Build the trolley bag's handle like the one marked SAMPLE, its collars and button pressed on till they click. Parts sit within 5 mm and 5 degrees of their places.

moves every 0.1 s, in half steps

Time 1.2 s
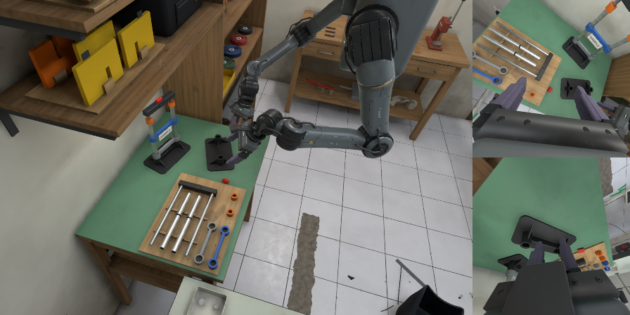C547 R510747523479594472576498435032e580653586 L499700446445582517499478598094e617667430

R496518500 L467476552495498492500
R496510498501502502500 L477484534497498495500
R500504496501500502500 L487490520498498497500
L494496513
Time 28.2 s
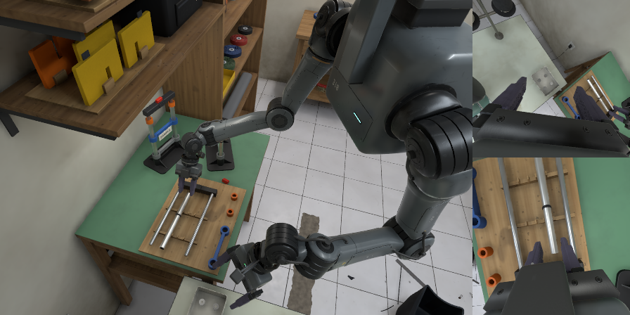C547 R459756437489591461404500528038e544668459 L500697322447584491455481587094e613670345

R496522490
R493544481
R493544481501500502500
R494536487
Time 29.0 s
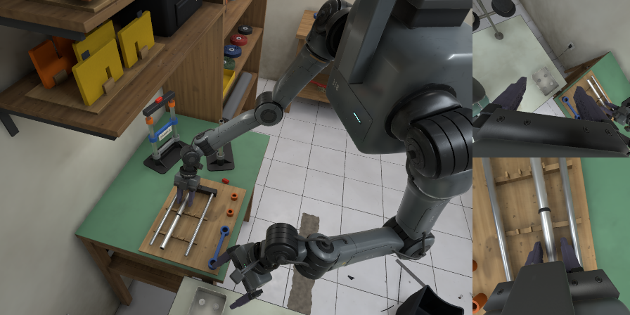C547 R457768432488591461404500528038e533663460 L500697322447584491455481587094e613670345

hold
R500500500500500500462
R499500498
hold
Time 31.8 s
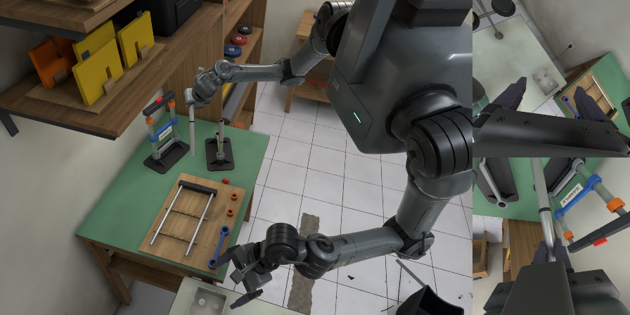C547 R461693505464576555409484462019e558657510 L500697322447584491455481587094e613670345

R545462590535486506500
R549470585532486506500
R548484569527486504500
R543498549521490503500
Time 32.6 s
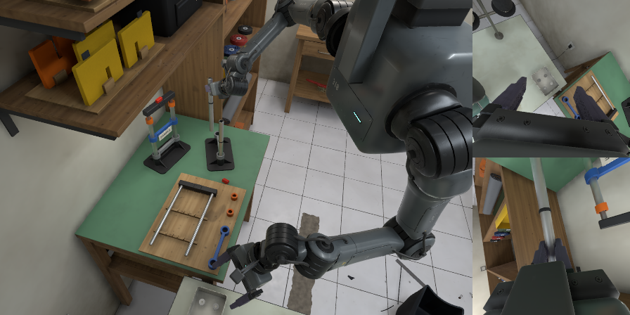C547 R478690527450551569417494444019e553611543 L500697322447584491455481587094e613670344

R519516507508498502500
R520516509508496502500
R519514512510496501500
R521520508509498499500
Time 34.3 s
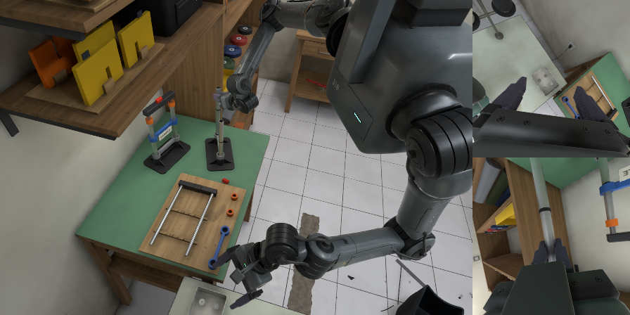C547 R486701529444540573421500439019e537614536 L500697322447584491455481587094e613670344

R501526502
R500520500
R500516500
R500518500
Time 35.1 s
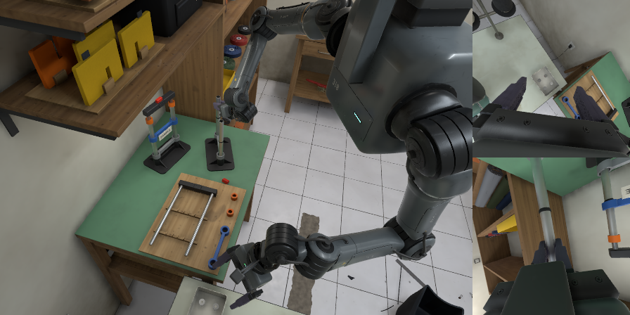C547 R486713529444540573421500439019e529620529 L500697322447584491455481587094e613670344

R500526500
R500516500
R501508502
hold
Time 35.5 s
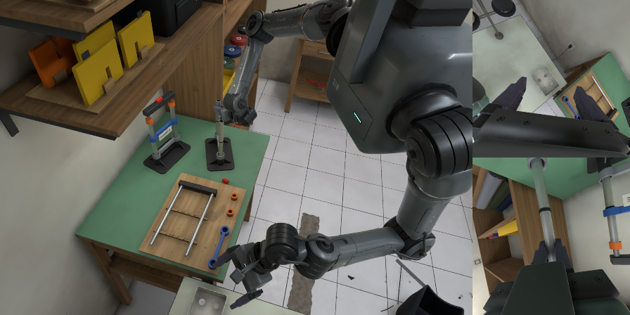C547 R486717529444540573421500439019e526622526 L500697322447584491455481587094e613670344

hold
R500500500
R500500500500500500519
hold
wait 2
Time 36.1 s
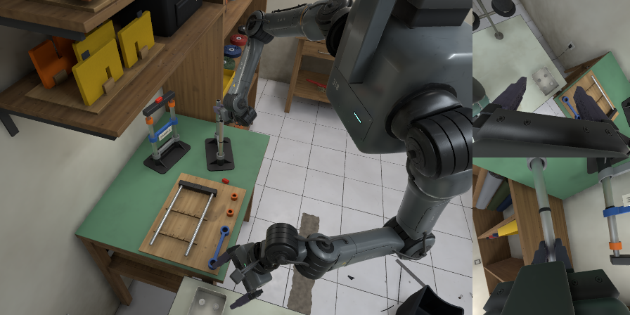C547 R486717529444540573420500439023e526622526 L500697322447584491455481587094e613670344

hold
hold
R502498496
R515480486
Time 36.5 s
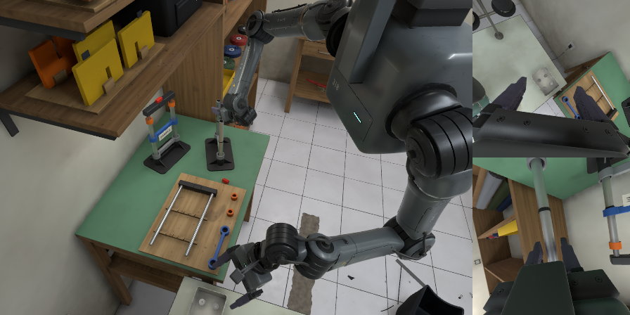C547 R486717528444540573420500439038e526622526 L500697322447584491455481587094e613670344

R524460475498500501500
R512444471496502500500
R486436466491502501500
R454442458484504501500
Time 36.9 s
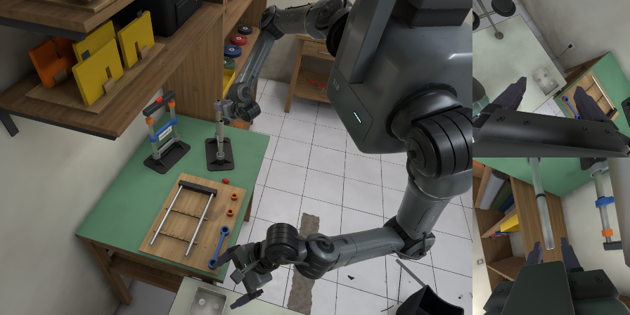C547 R488706522445543572420498440038e539620535 L500697322447584491455481587094e613670345

R431454447479506501494
R427470433478504500500
R431484421476504499500
R440498410476506499500
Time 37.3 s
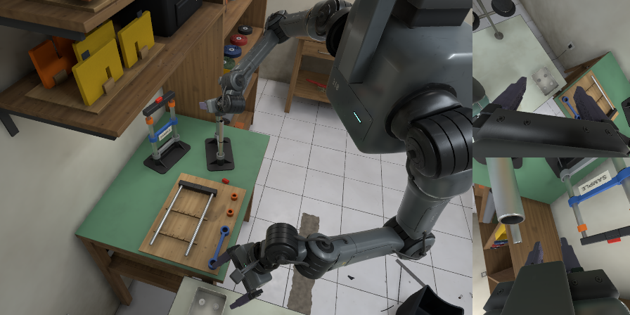C547 R473699508449555566417489445038e546627534 L500697322447584491455481587094e613670344

R449508405476508499500
R457518399475508497500
R464524399475508497500
R472530397475508497500
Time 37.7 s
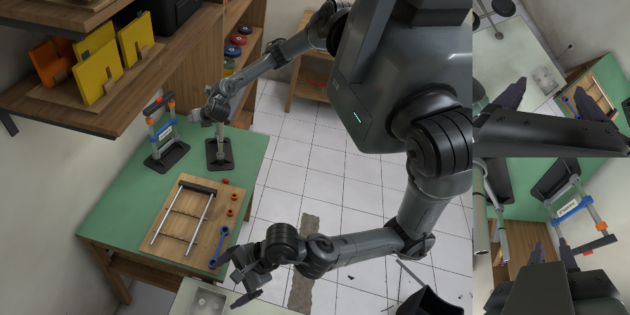C547 R463702487454568557413481454032e546647519 L500697322447584491455481587094e613670344

R477534396473508496500
R482538398473510496500
R488542399473510496500
R492544398472510494500
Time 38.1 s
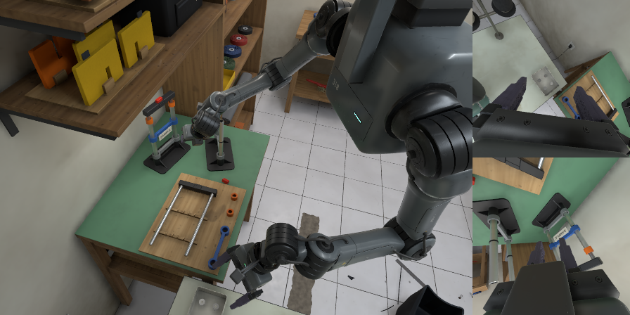C547 R459710464461580546410476465032e542658501 L500697322447584491455481587094e613670344

R497546398472510494500
R502548399472512494500
R505548400472512494500
R509550399474512493500
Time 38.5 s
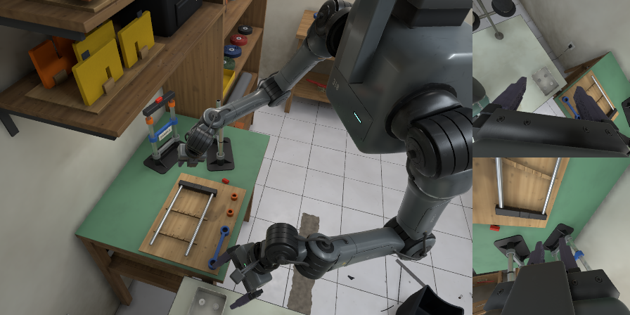C547 R459721441469590531406475479032e541663485 L500697322447584491455481587094e613670344

R515550400473512491500
R519552403471514492500
R525554406471514492500
R531554407473514491500
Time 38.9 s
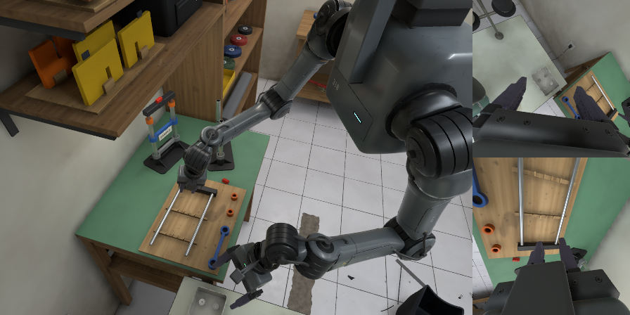C547 R464733419478596514403478494032e541666471 L500697322447584491455481587094e613670344

R536552411473514491500
R544552413473516491500
R552552417473516491500
R560550424475518490500
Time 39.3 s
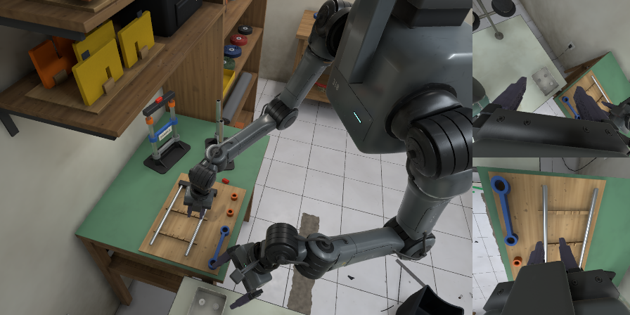C547 R473745400485599496401486509032e546668460 L500697322447584491455481587094e613670344

R570548434475518490500
R570540450477516491500
R567530467480514491500
R554518480484510494500
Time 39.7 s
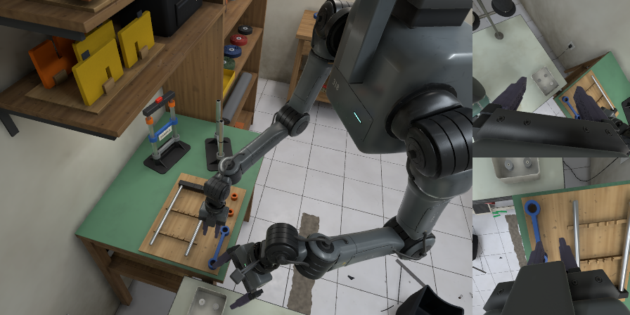C547 R488753388491598481403496524032e556671456 L500697322447584491455481587094e613670344

R541512490490508495500
R526508496493506497500
R515504498
R507502500
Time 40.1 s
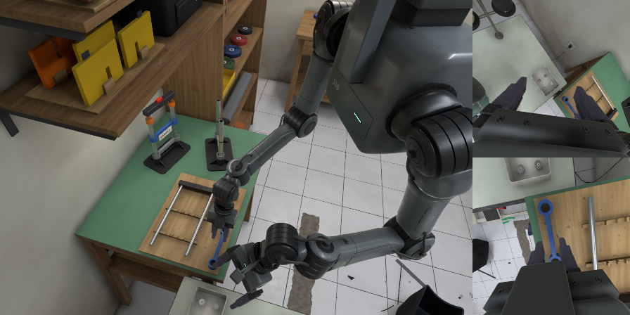C547 R495755387493597476404500528032e562672456 L500697322447584491455481587094e613670344

R504500500
hold
R500500500
hold
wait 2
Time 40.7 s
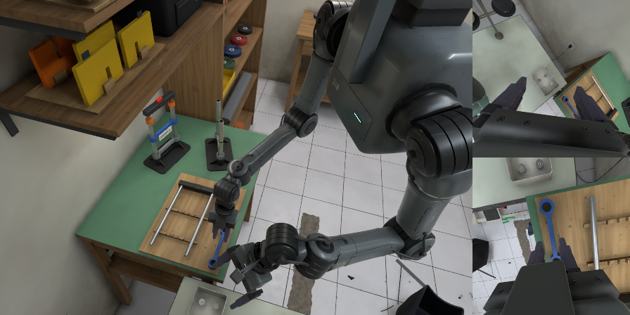C547 R495755387493597476404500528032e562672456 L500697322447584491455481587094e613670344

R497526495497502499500
R494548490
R494548487
R495538489
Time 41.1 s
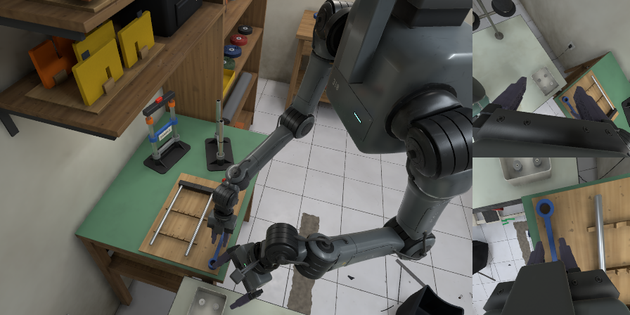C547 R494763385493596474404501528032e558671453 L500697322447584491455481587094e613670344

R498532494
R500524496
hold
R499502498
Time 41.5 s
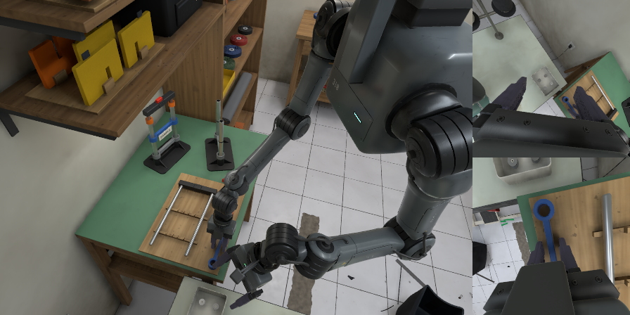C547 R494769384493596475404500529032e555670451 L500697322447584491455481587094e613670344

hold
R500500500500500500468
hold
hold
hold
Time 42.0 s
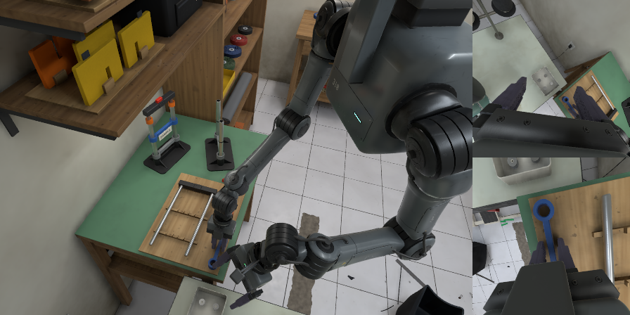C547 R494769384493596475404500529019e555670451 L500697322447584491455481587094e613670344

hold
hold
R500496500
R496476500500504500500
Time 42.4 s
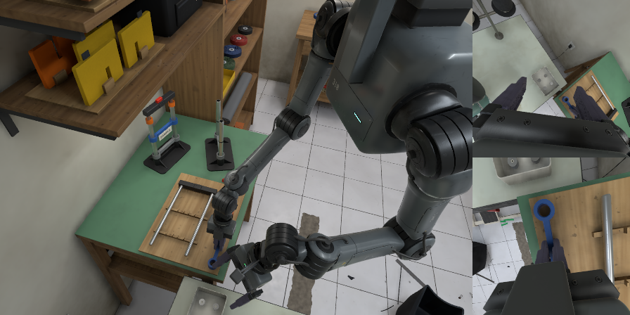C547 R494768384493596475404500529011e555670451 L500697322447584491455481587094e613670344

R486454504502510499500
R469448515502520496500
R457454525501530494500
R457458537503536493500
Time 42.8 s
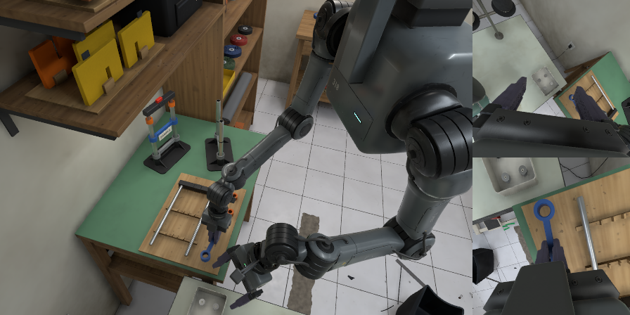C547 R488758387491597477409502542011e557671452 L500697322447584491455481587094e613670344

R465460546504536495500
R470460550504536495500
R475462554504536495500
R479462556504536495500
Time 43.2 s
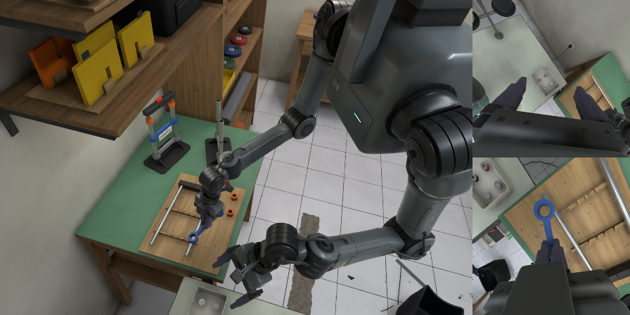C547 R481749398490598482425504566011e561671454 L500697322447584491455481587094e613670345

R480464558502536496500
R483464558502536496500
R484464560504536495500
R487466561505534497500
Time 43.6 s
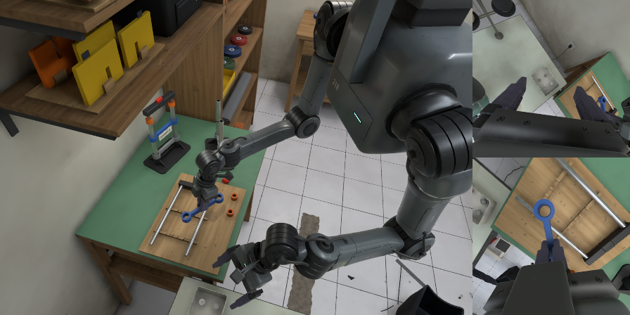C547 R477741411489599487447505584011e564672456 L500697322447584491455481587094e613670345

R488466560503534498500
R489466561503536498500
R489468561505536497500
R492468562505536497500
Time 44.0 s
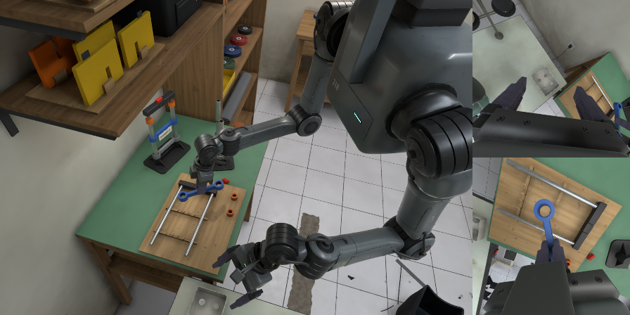C547 R475733425488599493471503596011e566672459 L500697322447584491455481587094e613670345

R492468562503536498500
R495468563503536498500
R495468563503536498500
R495468563503536498500
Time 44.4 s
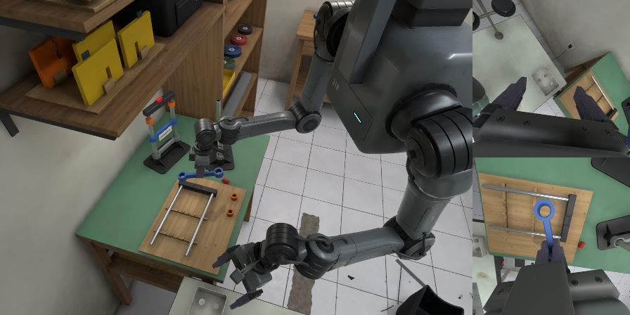C547 R473726438488599499499501600011e567673464 L500697322447584491455481587094e613670345

R498470563504536500500
R498470563504536500500
R499470565503536501500
R500470564503536501500
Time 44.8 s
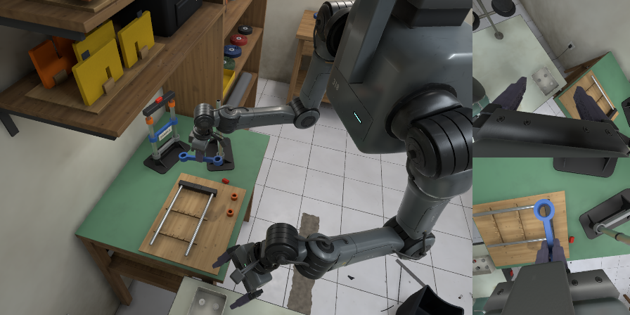C547 R473719453489599504527499596011e567672469 L500697322447584491455481587094e613670345

R502472563504536500500
R501470565504536500500
R501470565503534501500
R505472563504534502500
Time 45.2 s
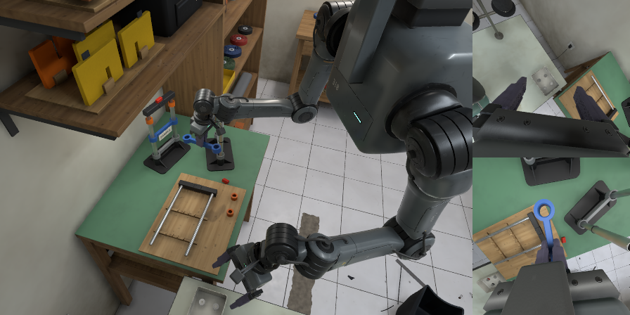C547 R473712467491599510552497585011e566672476 L500697322447584491455481587094e613670345

R508474564506536501500
R507472567506536501500
R507472567504536502500
R510474565504536502500
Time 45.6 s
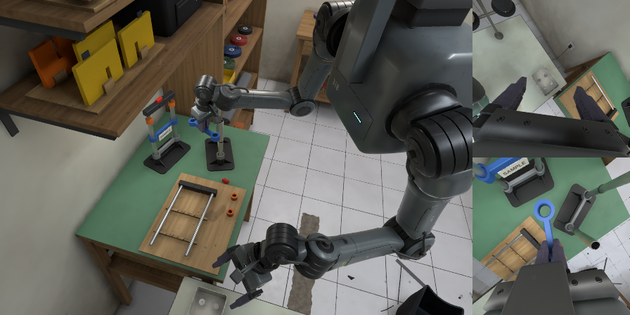C547 R475706482493599515574495567011e566670484 L500697322447584491455481587094e613670345

R513476565505536504500
R516478566505536504500
R520478565505536504500
R525480565503534505500
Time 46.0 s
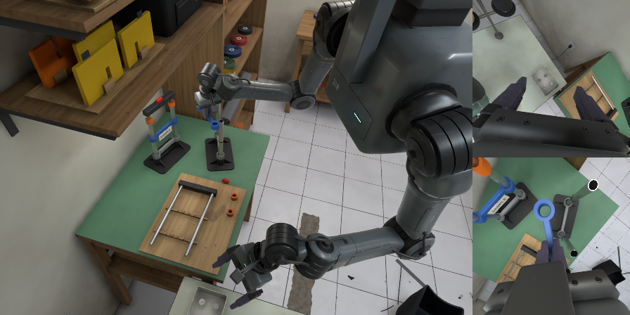C547 R478701496494598520590496544011e568668492 L500697322447584491455481587094e613670345

R530484562503534505500
R535492551505532504500
R535496540505526504500
R531502526502520503500
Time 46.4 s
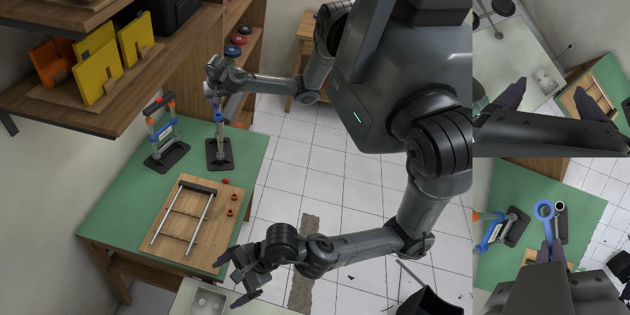C547 R485699508496597524598499521011e574666497 L500697322447584491455481587094e613670345

R525504513502514503500
R518506505503510501500
R511504502
R506502501500502500500
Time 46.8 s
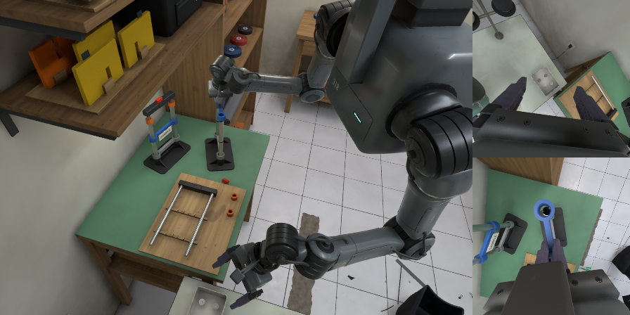C547 R490700510497597526599500513011e577665499 L500697322447584491455481587094e613670344

hold
hold
hold
hold
R499508503
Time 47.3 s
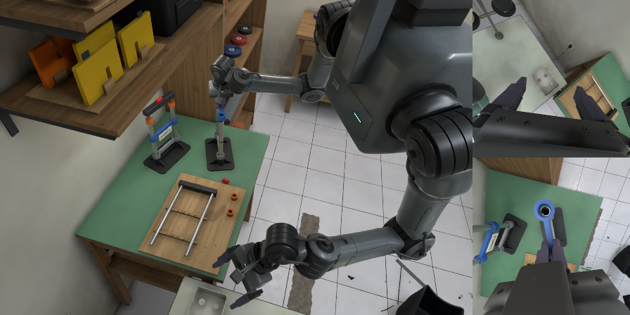C547 R490700510497597526599500513011e578665499 L500697322447584491455481587094e613670344

R498518504501502502500
R499518503
R500514500
R500514500
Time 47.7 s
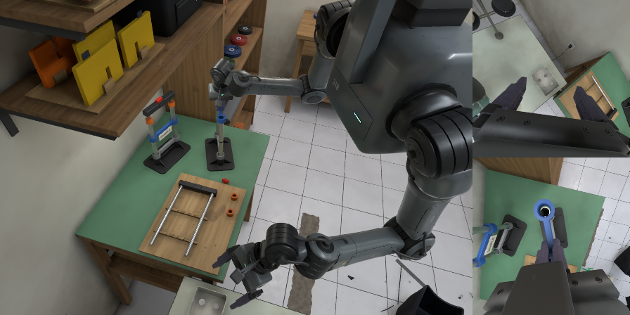C547 R490704510496596526599500512011e578666497 L500697322447584491455481587094e613670344

R500516500
R500524500
R500536500
R499552498
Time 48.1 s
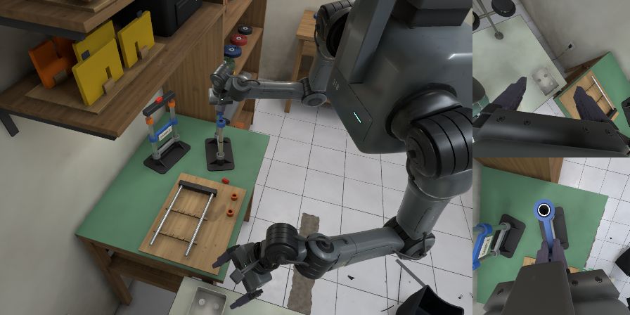C547 R490711511496596526599500512011e579667494 L500697322447584491455481587094e613670344

R502562499
R500566500
R500564500
R499556498
